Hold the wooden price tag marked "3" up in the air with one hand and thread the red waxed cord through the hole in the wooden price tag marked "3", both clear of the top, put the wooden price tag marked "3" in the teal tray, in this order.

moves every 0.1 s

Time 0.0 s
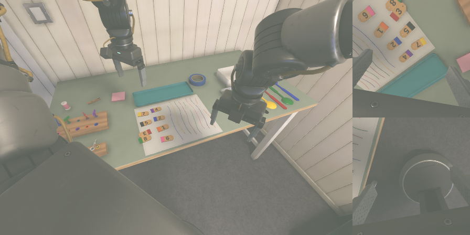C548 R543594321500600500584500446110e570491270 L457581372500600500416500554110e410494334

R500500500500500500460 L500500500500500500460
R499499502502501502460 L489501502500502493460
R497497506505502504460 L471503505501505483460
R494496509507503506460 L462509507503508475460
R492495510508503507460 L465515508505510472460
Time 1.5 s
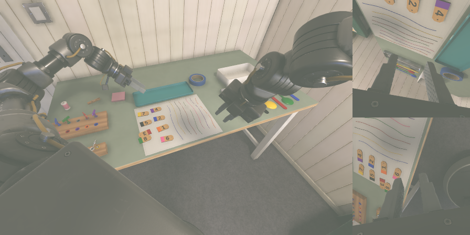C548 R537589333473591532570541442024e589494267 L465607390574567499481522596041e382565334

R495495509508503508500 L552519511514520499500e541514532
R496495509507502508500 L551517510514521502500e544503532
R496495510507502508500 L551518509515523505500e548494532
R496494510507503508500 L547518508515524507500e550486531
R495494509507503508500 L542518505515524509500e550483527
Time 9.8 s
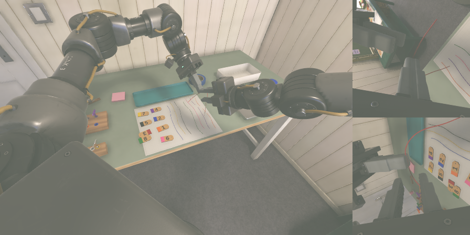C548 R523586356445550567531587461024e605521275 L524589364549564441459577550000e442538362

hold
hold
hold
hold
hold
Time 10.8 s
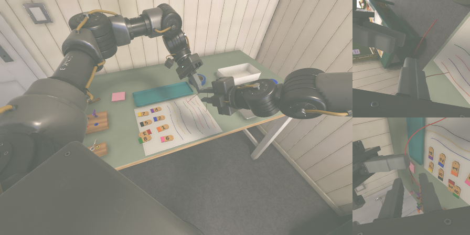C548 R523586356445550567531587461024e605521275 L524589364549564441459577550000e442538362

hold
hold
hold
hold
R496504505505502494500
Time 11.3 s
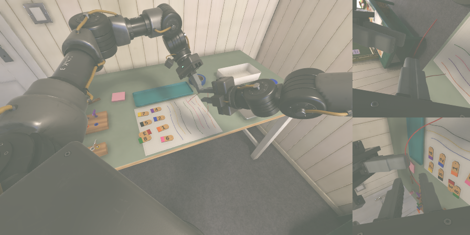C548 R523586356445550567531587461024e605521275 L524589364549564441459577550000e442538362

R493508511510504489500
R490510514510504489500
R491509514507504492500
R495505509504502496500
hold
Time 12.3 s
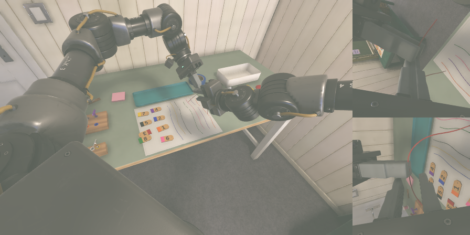C548 R519590362456548576542586471024e596523280 L524589364549564441459577550000e442538362

R500499500500500500476
hold
hold
hold
hold
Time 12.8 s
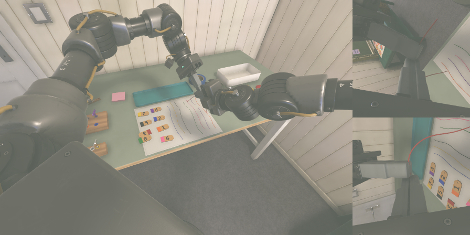C548 R519590362456548576542586471000e596522280 L524589364549564441459577550000e442538362

hold
hold
hold
hold
hold
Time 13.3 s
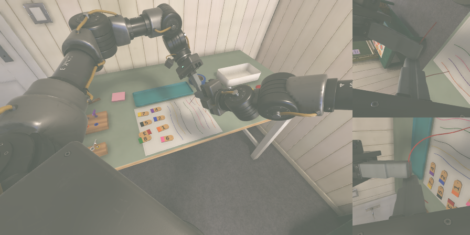C548 R519590362456548576542586471000e596522280 L524589364549564441459577550000e442538362

L500500500500500500540
L500500500500500500540
L500500500500500500540
L500500499500500500540
L500500499500500500532
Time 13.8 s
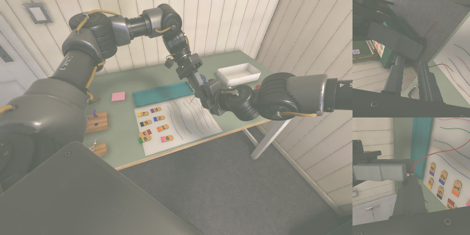C548 R519590362456548576542586471000e596522280 L524589364549564441459577550028e442538362

hold
hold
hold
R501499499499502502500 L500499501
R501497498495507511500 L499495505
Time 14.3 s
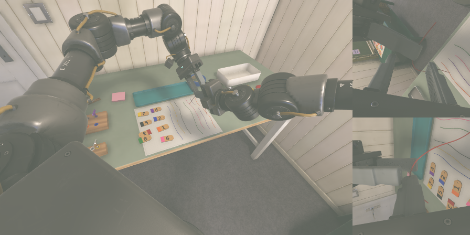C548 R519590362456548576542586471000e596522280 L524589364549564441459577550046e442538362

R502495498491511521500 L497491508
R503495498488514526500e515513496 L497490509
R503494497487514526500 L496493508e503487498
R502493497487514527500 L493496507502500501500e499486497
R501494497487513527500 L489501505503500502500e494490498
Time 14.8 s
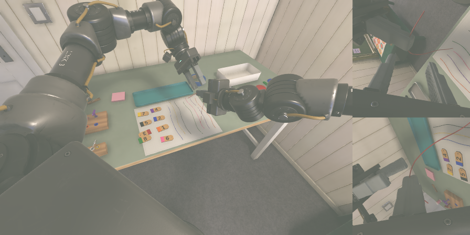C548 R520587361454544577495585448000e602528278 L522585369548565441459576550046e443532361

R502494497488513527500 L486508500505501503500
R502494498487513527500 L484514498507502504500
R503494498487513527500 L482517496508502504500
R502493497487512527500 L481518495508501504500
R502494497487512527500 L481518495507501504500
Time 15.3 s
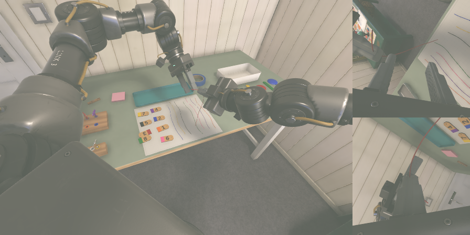C548 R521584360452540578451562438000e609537276 L515591368544573447456568558046e436532360

R501494497486511527500 L481517495507502505500
R502493497486511527500 L482517495508502505500
R503493497486511527500e507513497 L482517495508502505500
R502494497486511527500 L481518495507502505500
R502494498486511527500 L481517495507502505500
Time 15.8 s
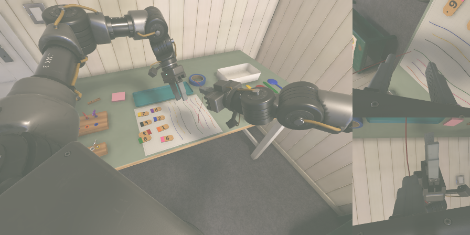C548 R522581358449536579418510443000e614545274 L505601365535583457452555569046e428534359

R502494498486511527500 L481517495507501505500
R502493497486510527500 L482517496507501504500
R502493497486510527500 L481517496507502504500
R502494497485510528500 L481517495508502505500
R502494498485509528500 L481517495508502505500
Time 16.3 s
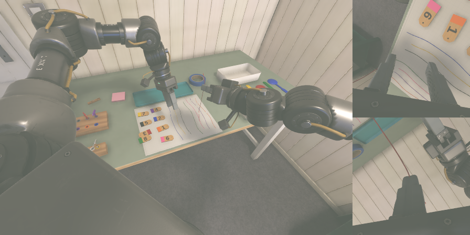C548 R523578357448532579416462460000e617554272 L496609363528590466451544575046e421536358

R502494497485509528500e504513496 L482517495507502505500e491499497
R502494497485509527500 L481517496507502505500
R502493497485508527500 L482516496507502505500
R503494497485508527500 L481516495507502505500
R503494498485508528500 L481517495507502505500
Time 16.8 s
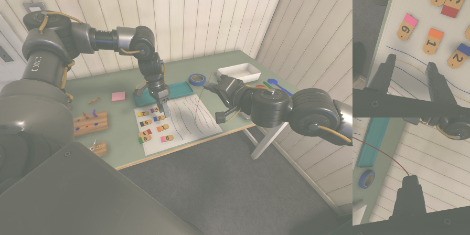C548 R524574356446527579442419488000e618561269 L487617361519596478450529582046e417536356

R502494498484508527500 L481517495507502505500
R502494497484507527500 L482517496506502505500
R502493497485507527500 L481516496506502505500
R502494497485507528500e500513496 L481516495507502506500
R502493497484506528500 L481516495507502506500
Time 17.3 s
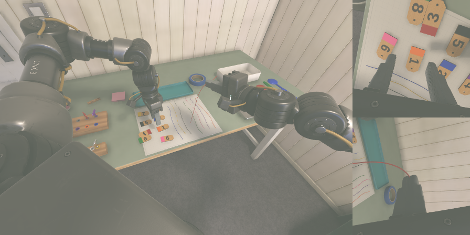C548 R526571354444522580492403521000e619569267 L476627358509599490451513586046e413539356

R502494497484506528500 L482516495507502505500
R503494497484506527500 L481516496507502505500
R502495498485505525500 L483515496506502505500
R501496499491503515500 L490509497
hold
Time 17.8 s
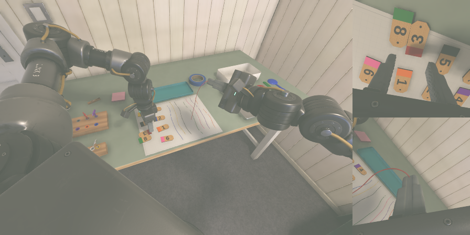C548 R527569353443518580534417544000e619575266 L468635357500600500454501589046e412542355

L499500500
R500500500500500500500
hold
hold
hold
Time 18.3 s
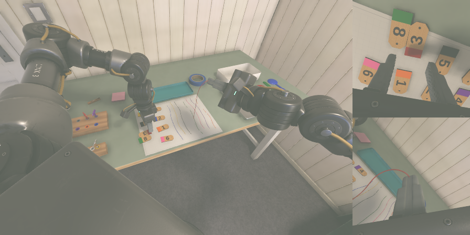C548 R527569353443518580535417544000e618575266 L467635357500600500454501589046e412542355

hold
hold
hold
hold
hold
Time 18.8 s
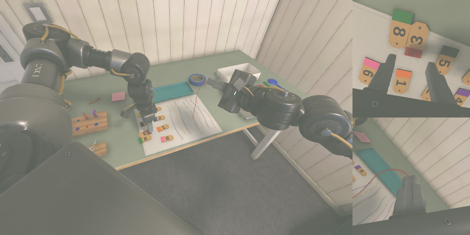C548 R527569353443518580535417544000e618575266 L468635357500600499454501589046e412542355

hold
L503509503501499500495
L505518505
L505522505
L504519504
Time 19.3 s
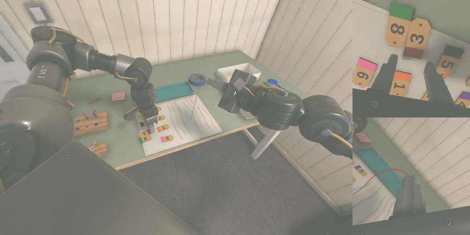C548 R527569353443518580535417544000e618575266 L469640358500600500453500588041e414545356

L502514502500500500500
R500499499 L500508500
L498503499
L496501497
L493500496e496496498
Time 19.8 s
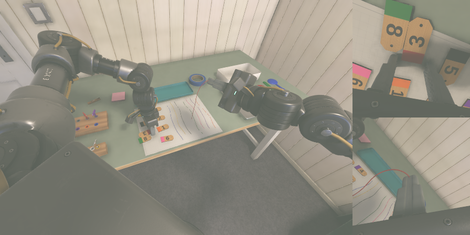C548 R527569353443518580535417544000e618575266 L469644358500600500453500588041e415548357

L492500496e494498497
L495501497e494500498
L496502497
hold
hold
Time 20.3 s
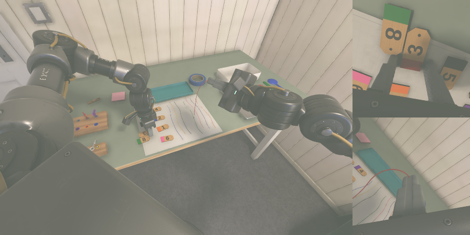C548 R527568353443518580535417544000e618575266 L466644357500600500453500588041e412547356

hold
L499501500
hold
hold
hold
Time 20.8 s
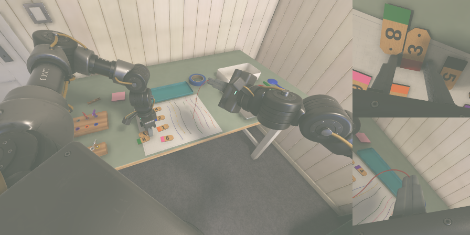C548 R527568353443518580535417544000e618575266 L466644357500600500453500588041e412547356

hold
L499501500500500500460
hold
hold
hold
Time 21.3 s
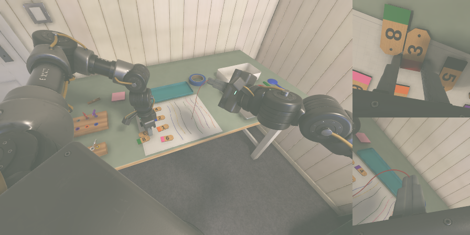C548 R527568353443518580535417544000e618575266 L466644357500600500453500588029e412547356

hold
L500501500
R501500500500499500500 L500497500
R503501501499498501500 L502484500
R505501501498497501500 L504471501500502500500
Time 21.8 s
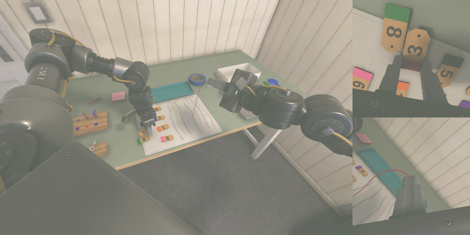C548 R527569353441519579535418545000e619575265 L467640357501600500453500588029e412546355

R507501500498496501500 L509471502502512499500
R507500500498496501500 L513478503504523498500
R507501502498496501500 L516484504505529497500e506489501
R506501503498496501500 L518486505505530497500
R507502502498496501500 L519487505506531498500
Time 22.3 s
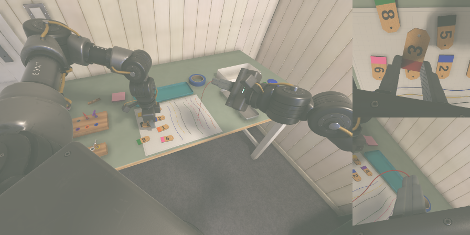C548 R531570354435520574533420550000e621574264 L474631359506600506493494600029e413540356

R507502501498496501500 L518487505507530498500
R507501501498496501500 L519486505508530498500
R507501501498496501500 L518486505508530499500
R506501501498496501500 L518486504508530500500
R507501501498496501500 L519486505508529500500e509489501
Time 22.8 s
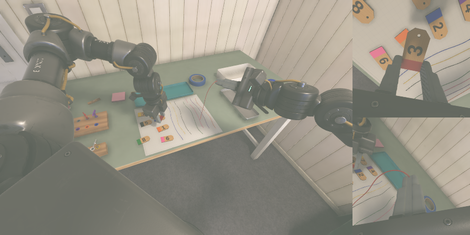C548 R534570355430522568530422555000e623573263 L483624361513598515544481588029e417537357

R507501501498495501500 L519486505509529500500
R507501501498495501500 L519486505509530501500
R506500502498496501500 L518486504510529502500
R505501502497496501500 L518486505510529502500
R505501502497496501500 L518486505511529502500
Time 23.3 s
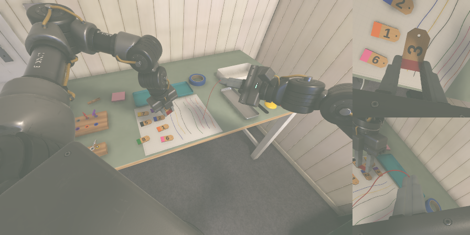C548 R537570356425523562527425561000e623571263 L492616364520595522581471550029e421532357

R503501502498496501500 L519486505511529503500
R502501502498497501500 L519486504511528503500e509491501
R501502502 L519486505512528504500e509490501
R500502502499499500500 L518486505512528504500e509491500
R499501502 L519486505513528504500
